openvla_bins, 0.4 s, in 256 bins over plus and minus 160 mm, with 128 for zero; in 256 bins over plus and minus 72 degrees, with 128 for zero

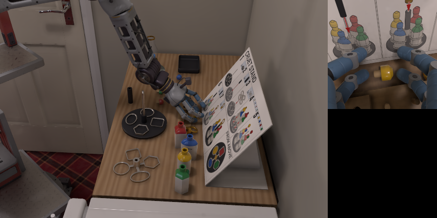R 132 11 1267, 75 60 28, -20 61 -76, 42, tips 18 -29 147, 18 29 147, -18 29 146, -18 -29 147. Base. Camera 827, 0 -78 -62

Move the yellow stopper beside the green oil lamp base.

128 127 127 128 128 128 84 128 128 128 128 128 128 128 128 128 128 128 128 128 128 128
